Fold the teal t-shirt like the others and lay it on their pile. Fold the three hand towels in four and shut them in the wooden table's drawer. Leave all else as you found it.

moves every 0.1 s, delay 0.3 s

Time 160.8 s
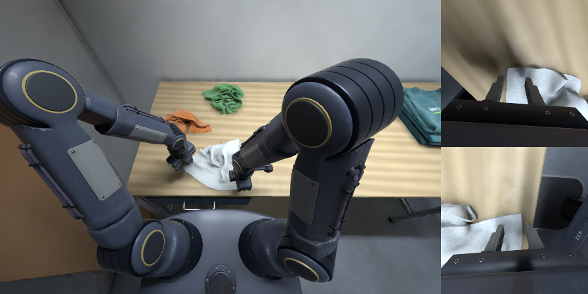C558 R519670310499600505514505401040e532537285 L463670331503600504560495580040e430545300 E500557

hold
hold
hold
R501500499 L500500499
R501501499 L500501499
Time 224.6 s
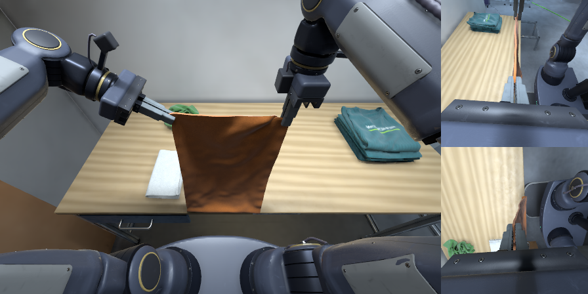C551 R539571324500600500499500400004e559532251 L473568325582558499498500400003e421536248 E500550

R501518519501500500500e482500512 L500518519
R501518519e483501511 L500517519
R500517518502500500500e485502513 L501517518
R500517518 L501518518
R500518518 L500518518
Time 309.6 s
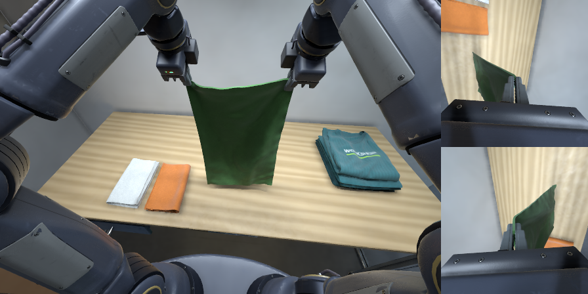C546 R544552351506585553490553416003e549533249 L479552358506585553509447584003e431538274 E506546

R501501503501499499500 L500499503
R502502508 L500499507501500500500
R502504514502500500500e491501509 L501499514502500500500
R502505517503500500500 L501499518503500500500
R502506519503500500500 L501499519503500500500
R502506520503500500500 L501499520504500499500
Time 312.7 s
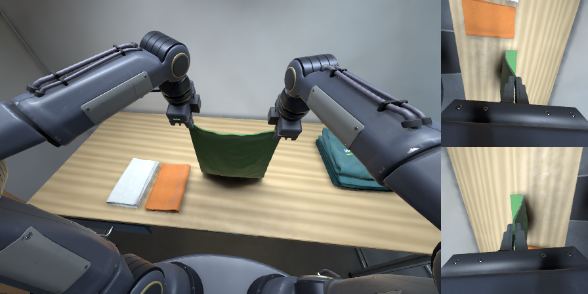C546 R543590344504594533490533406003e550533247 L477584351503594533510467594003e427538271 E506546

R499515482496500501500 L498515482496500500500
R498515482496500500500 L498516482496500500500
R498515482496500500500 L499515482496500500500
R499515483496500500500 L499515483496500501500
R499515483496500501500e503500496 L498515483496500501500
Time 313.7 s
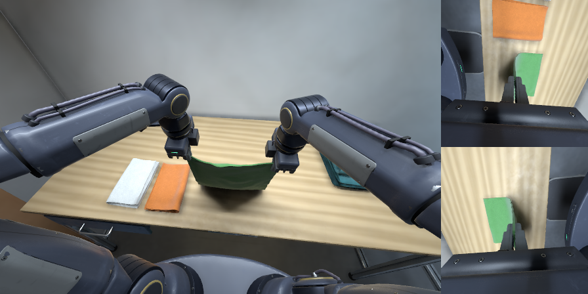C546 R542608326502598518489518402003e557533241 L475602333502598517510482598003e424538263 E506546

R499515483496500501500 L498515483496500500500
R499515483496500500500 L498515483496500500500
R498515483496500500500 L498515483496500500500
R498515482496500500500 L499515483496500501500
R499515483496500501500 L499515483496500501500
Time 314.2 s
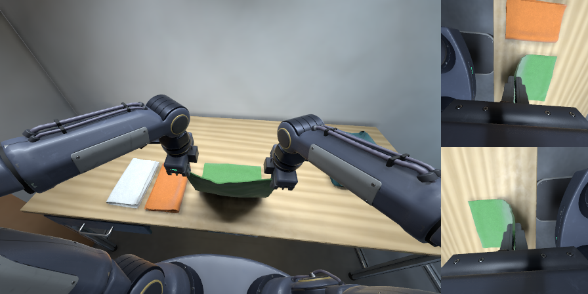C546 R541616317501599511489511401003e561534240 L474610324501599510511490599003e423538261 E506546

R499511486497500501500e499500499 L499512486497501500500
R499507490497500500500e496500499 L499507491498500500500
R499504494e498500500 L499503495
Re500500501
hold
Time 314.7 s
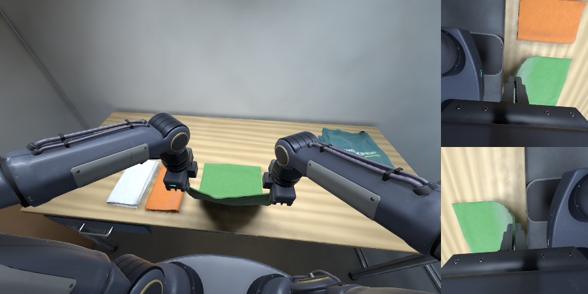C546 R540623310501600505489505401003e563534239 L473618317500600505511495599003e422538259 E506546

L500500499
hold
hold
R501499500
hold
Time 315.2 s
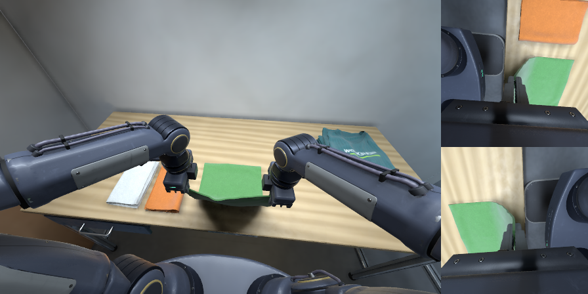C546 R540625309501600503489504401003e562534239 L473619316500600504511496599003e422538258 E506546

hold
hold
E499501
E494514
E485537
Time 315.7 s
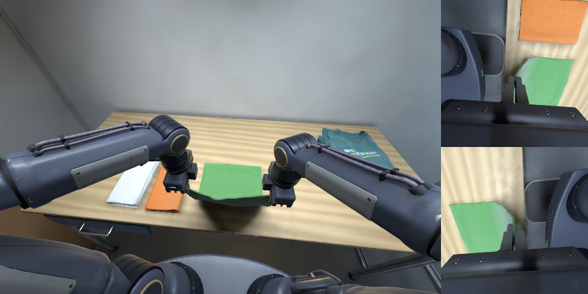C546 R540624309501600503489504401003e562534239 L473619316500600504511496599003e422538258 E506546

E478555
E478556
E485538
hold
hold
hold
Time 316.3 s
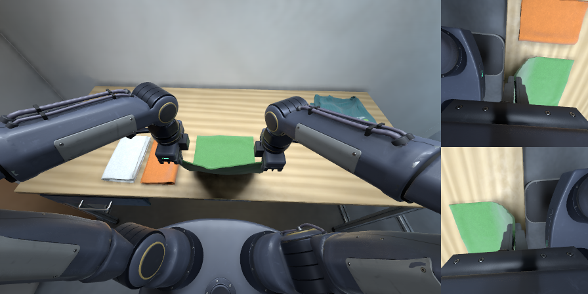C557 R534621314501600504497504400003e561530246 L467615316500600504503496600003e420535255 E501556

hold
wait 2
B502500500
B511500500
B524500500
B530501500
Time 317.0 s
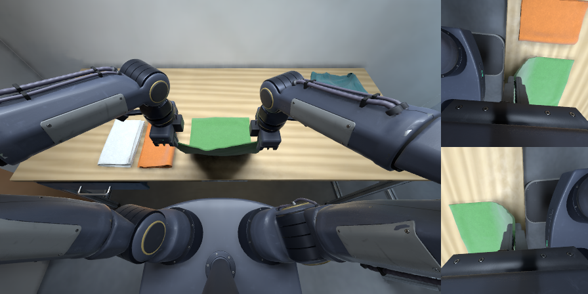C561 R532619316501600504499504400003e561529249 L465614316500600504500496600003e420533254 E500560

B525501500
hold
hold
hold
hold
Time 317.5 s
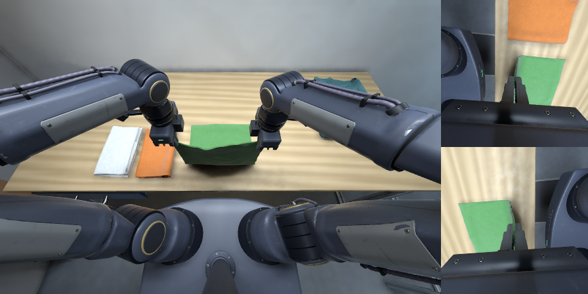C561 R532620315501600503499503400003e561529247 L465614316500600503500497600003e420533251 E500560

hold
hold
hold
hold
hold
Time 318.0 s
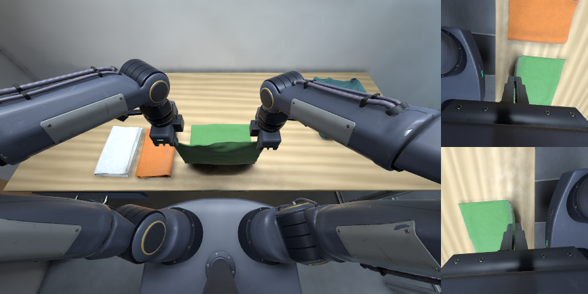C561 R532620316501600504499504400003e561529249 L465614316500600504500496600003e420533253 E500560

R500502502499500500500 L500502503499500500500
R500505505497500500500 L500505507497500500500
R500508510495500500500 L500509512494500500500
R500510513493500500500 L500512515493500500500
R501512515492501501500 L500514517493500500500
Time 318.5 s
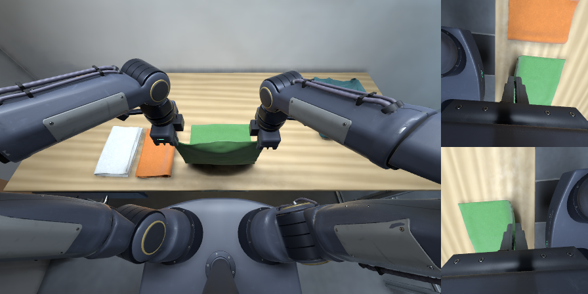C561 R532620317501600503500503400003e560529250 L465614317500600503500497600003e420533255 E500560

R501512514493501501500 L501513517493500500500
R500512514493500501500 L501513518493500500500
R500512514493500500500 L501513517493500500500
R501512514493500500500 L500512517493500500500
R501512514493500500500 L501512517493500500500
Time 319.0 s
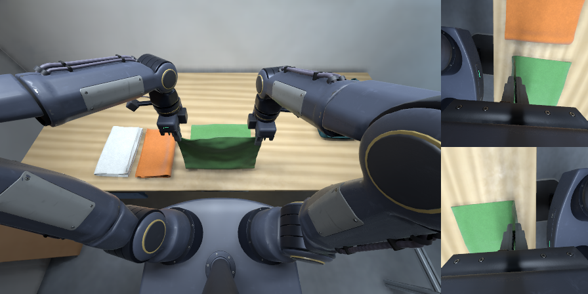C561 R532626323500600491499491400003e544529261 L465620325500600491501509600003e423534270 E500560

R500512514493500501500 L501513517493501500500
R500512514494500501500 L500514516494500500500
R501512514495500500500 L500514516495500500500
R501513515496500500500e486514527 L501514516496500500500
R501513516496500500500 L501514517496500500500
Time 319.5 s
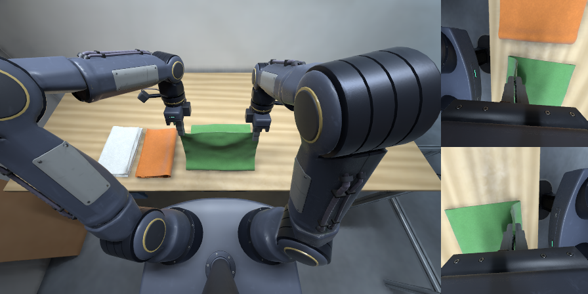C561 R532633332500597476499476403003e533533278 L465628336500597476501524597003e427538287 E500560

R501513515495500500500 L500514517496500500500
R501513515495500500500 L500514516495500500500
R500513515496500500500 L501515516495500500500
R500513515496500500500 L501515516496500500500
R501513515495500500500 L500514516496500500500
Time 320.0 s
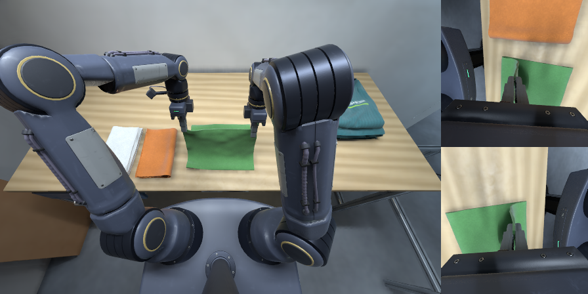C561 R532641341500595468499468405003e528541292 L465636345500595468501532595003e430545301 E500560

R501513515495500500500 L500514516495500500500
R500513514496501500500 L501516516495500500500
R500514514496501501500 L501516515496500500500
R501513514495500500500e497524522 L500515514496500500500
R501513514495500500500e497526522 L499515515495500500500
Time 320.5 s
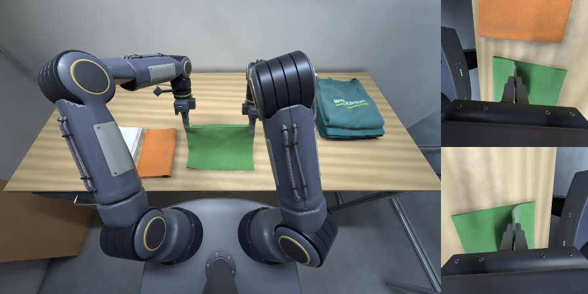C561 R532648349500591460499460409003e526551306 L465645354500591459501541591003e434555314 E500560

R500514514495500500500 L499516515495500500500
R501514514495500500500 L500516515496500500500
R501514513496500500500 L501516514496500500500
R501514513496500500500 L501516514496500500500
R500514513496500500500 L500517514496500500500
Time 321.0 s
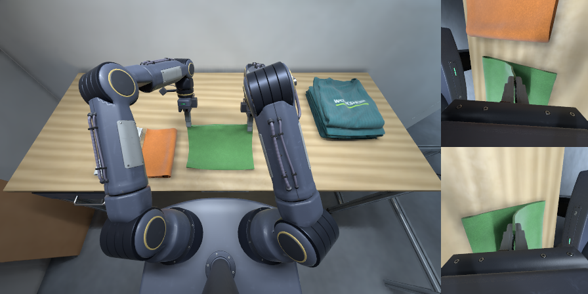C561 R533655357499588452499452412003e525563317 L465653362500588452501548588003e438567324 E500560

R500514513496500500500 L500518514496500500500
R500515513496500501500 L500518513496500500500
R500515512496500501500 L500517512496500500500
R500514511496500500500 L500517512496500501500
R500511509497500500500 L500514509497500501500
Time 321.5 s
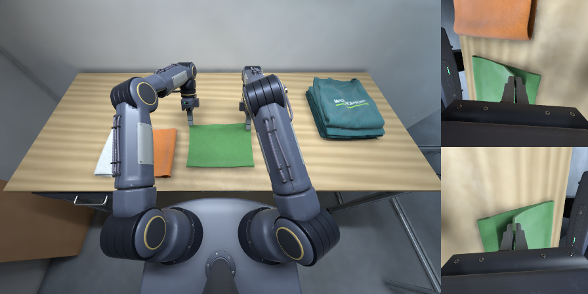C561 R533663365500583445499445417003e528577326 L465663371500583445501555583003e443583333 E500560

R501508506498500500500 L500509505498500500500
L500504501
R500500499
hold
hold
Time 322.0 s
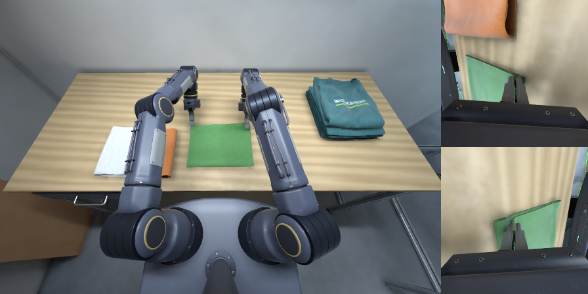C561 R533670370499580440499440420003e531592332 L465670376500580440501560580003e449601337 E500560

R500496496501500500500 L500495496501500500500
R500492492502500500500 L500490492502500500500
R500486487503500500500 L500484486503500500500
R500483484504500500500 L500480483504500500500
R499481482505500500500e489466482 L501477481505500500500
R500481482505500499500 L501478481505500500500
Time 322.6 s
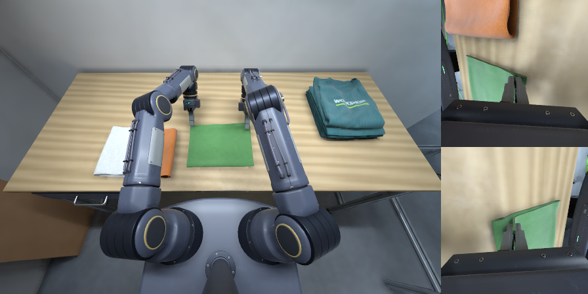C561 R533669369499581441499441419003e531589331 L465669375500581441501559581003e448597336 E500560

R500481482505500500500 L501478481505500500500
R500481482505500500500 L501478481505500500500
R500482482505500500500 L501478481505500500500
R500481482506500500500 L500479481505500500500
R501482482506500500500 L500480480505500500500
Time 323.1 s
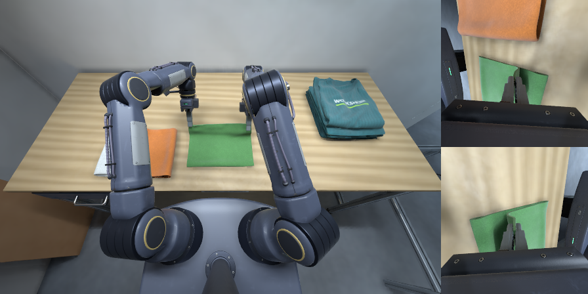C561 R532659360499586449499449414003e526570322 L466658366499586449501551586003e440575329 E500560

R501481481506500500500 L500479480506500500500
R500482482505500500500e498478476 L500479480506500500500
R500481482505500500500 L500479480505500500500
R500482482505500499500 L500480480505500500500
R501482481506500499500 L501480481506500500500
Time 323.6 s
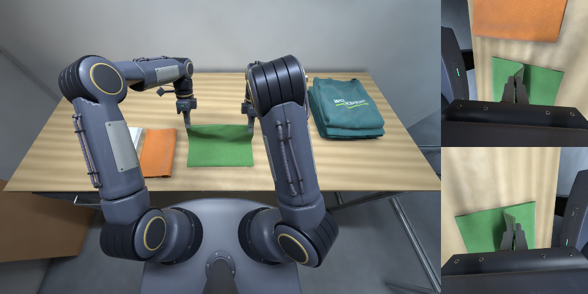C561 R532650351499591458499458409003e526554309 L466647356500591458501542591003e435559318 E500560

R500482481506500500500 L501479481506500500500
R501481482505500500500 L500479481505500500500
R500482482505500500500 L500480480505500500500
R500482482506500500500 L500481479506500500500
R500482481507500500500e510484467 L501481479506500500500
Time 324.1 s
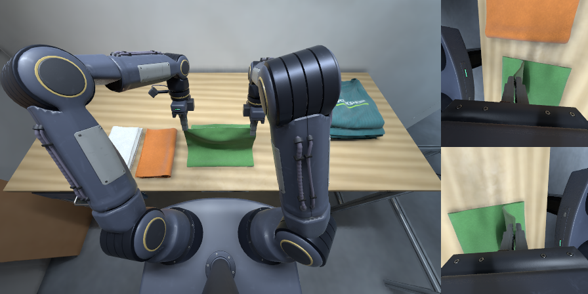C561 R532640342500595468499468405003e528542294 L465636346500595468501532595003e431546303 E500560

R500483480507500500500e510486467 L501481479506500500500
R500483480506499500500e515487466 L501481479507500500500
R501483481506500500500e519489467 L500481478507500500500
R500482481507500500500 L500481478507500501500
R500482480507500500500 L501481479506500500500
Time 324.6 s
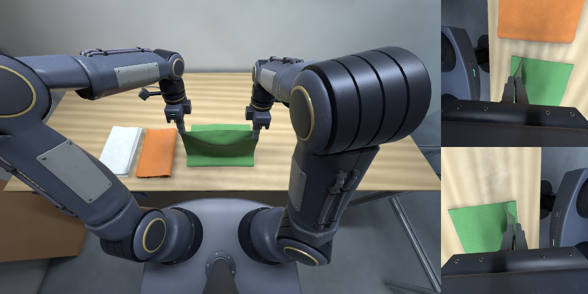C561 R532632333500597477498477403003e533533277 L465627336500597477501523597003e427538287 E500560

R500483480506500499500 L501482479506500500500
R500483480506500499500 L500482479507501500500
R500483481507500500500 L500481479507500500500
R500482482507500500500 L501481480506500500500
R500482484505500500500 L501481482505500500500
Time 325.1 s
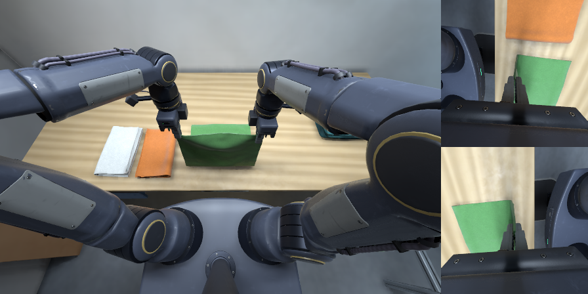C561 R532622323500599490499490401003e547528259 L465617326500599489501511599003e423533269 E500560

R500483485504500500500 L500482484505500500500
R500483486504499500500e583530530 L500481485505500500500
R501481487505499500500e560529528 L501479485505500501500
R501477487506501500500e538523515 L499478484505500501500
R499476485506501499500e525517508 L499477483506500500500
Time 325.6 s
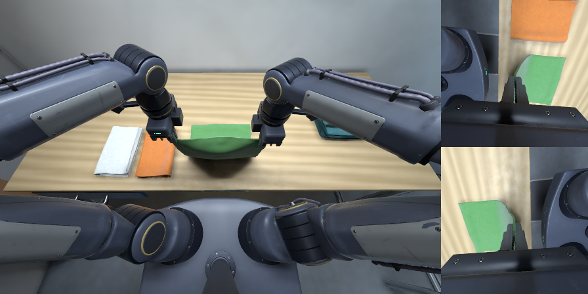C561 R532613314500600501498501400003e578533253 L465607316500600501501499600003e420533252 E500560

R499479487505500499500 L500479485505500500500
R500485490504500500500 L500484488503500500500
R500491494 L500491493502500500500
R500496497501500500500
hold
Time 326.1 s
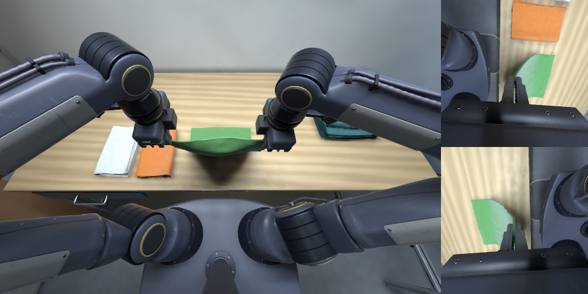C561 R531602307500599511499511401003e599545262 L465596307500599511501489599003e416536239 E500560

hold
hold
hold
hold
R499500500 L500500500
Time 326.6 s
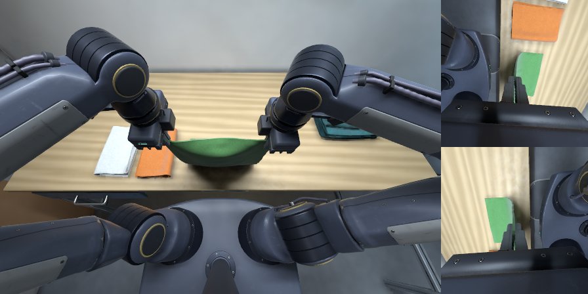C561 R532599305500599514499514401003e601546262 L465593305500599514501486599003e415537237 E500560

hold
hold
hold
hold
hold
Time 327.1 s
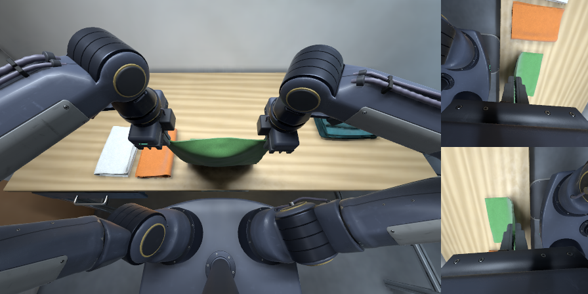C561 R531599306500599514499514401003e601546262 L465593305500599513501487599003e415537237 E500560

hold
hold
hold
hold
hold
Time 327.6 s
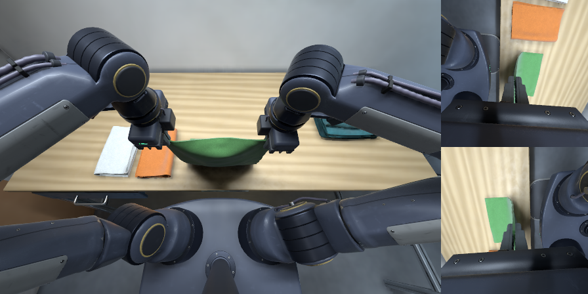C561 R531599306500599514499514401003e601546262 L465593305500599513501487599003e415537237 E500560

R499499499 L500499500
R499495500 L500495500501500500500
R500491501501500500500e497497495 L500491500
R500485501502500500500e496496492 L499485501502500500500
R500481501503500500500 L499480502503500500500
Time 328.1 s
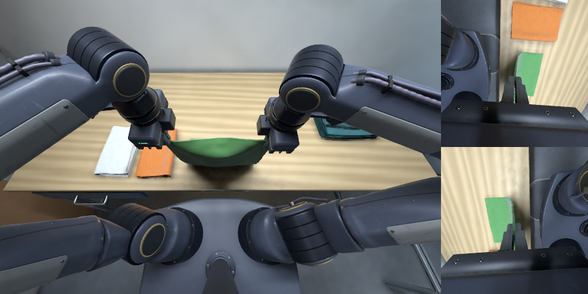C561 R531598305500599514499514401003e600546262 L465593305500599514501486599003e415537237 E500560

R500479502 L500478503503500500500
R500478503502500500500 L500478503502500500500
R501478503503500500500 L500479503502500500500
R501478503503500500500 L500478503503500500500
R500480504503499499500 L500479505503500500500
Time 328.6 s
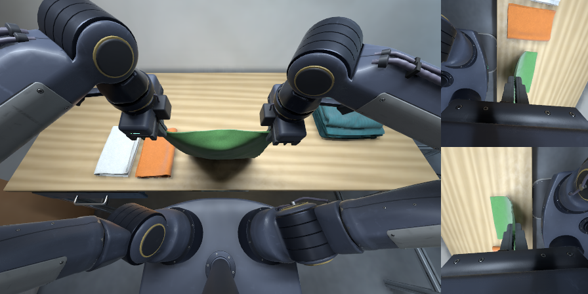C561 R531590307500599517499517401003e599544260 L465583307500598517501483598003e415537237 E500560

R499479505 L499479506503500500500
R499480507502500500500 L499480508503500500500
R500481509503500500500 L500480509503500500500
R501481510503500500500 L501481510502500500500
R500481510503500500500e492495500 L500481511502500500500
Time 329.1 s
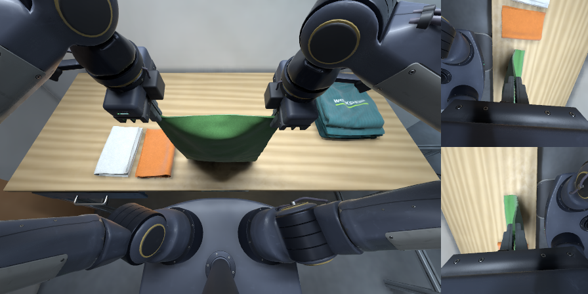C561 R531579309501598521500521402003e596542259 L465573309500598521501479598003e416536240 E500560

R500481510503500500500 L499481511503500500500
R500481510503500500500 L500482510503500500500
R500485508 L500485507
R499490505502500500500 L500489505502500500500
R500495502
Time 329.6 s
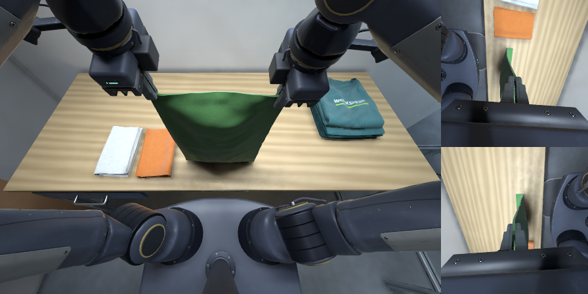C561 R531569314500597525500525403003e592539258 L465563315500597525501475597003e417535245 E500560

L500498500
R500499499
hold
hold
hold
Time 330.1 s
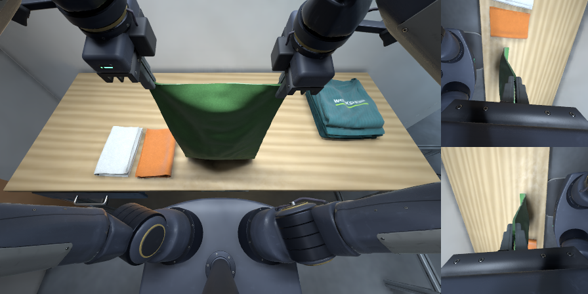C561 R532564317500596528500528404003e588537256 L465558318501596528501472596003e418534248 E500560

hold
hold
hold
hold
hold
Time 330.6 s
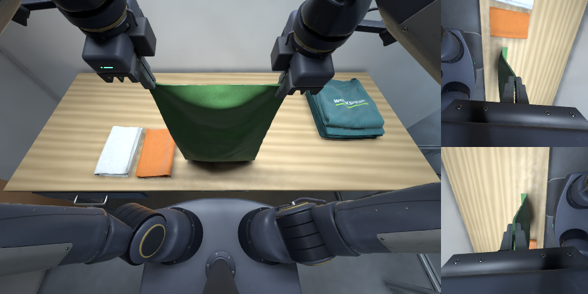C561 R531564317500596528500528404003e588537256 L465558318501596528501472596003e418534248 E500560

hold
hold
hold
hold
hold
R500496501501500500500 L500496501501500500500
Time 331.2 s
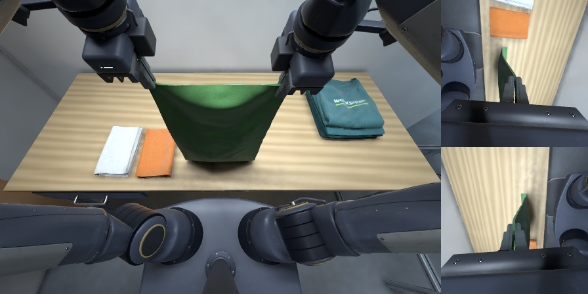C561 R531564317500596528500528404003e588537256 L465558318501596528501472596003e418534248 E500560

R500492503502500500500 L500492504
R500487506503501500500 L500487506503500500500
R501484509504501500500 L500484509504500500500
R500483511504500500500 L500483511504500500500
R500486513504500500500 L500486512504500501500
R500489515504500500500 L500489514504500501500
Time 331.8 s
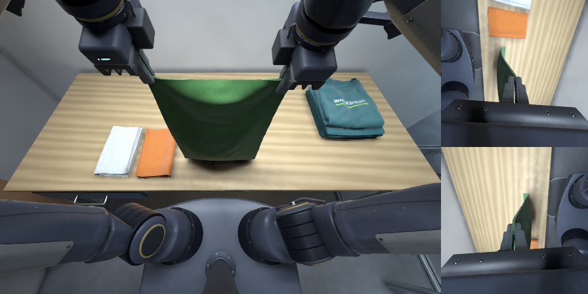C561 R531561319500596530499530404003e587537256 L465555319501595530501470595003e418534249 E500560

R500492516504500500500 L500493516504500500500
R500495518504500500500 L500496519503500500500
R500498520504500500500 L500497520503500500500
R500498520504500500500 L500498520504500500500
R500498520504500500500 L500499520504500500500
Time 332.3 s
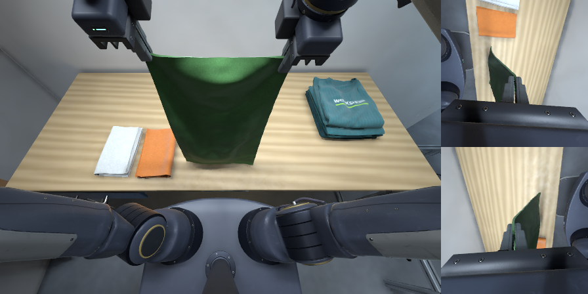C561 R532555326500593536499536407003e579533253 L465549327500593536501464593003e420533255 E500560

R500498520504500500500 L500499520504500500500
R500499521504500500500 L500499520504499500500
R500499520504500500500e480496500 L500498520504500500500
R500498520504500500500e480496501 L500498520504500500500
R500498520504500500500 L500498520504500500500
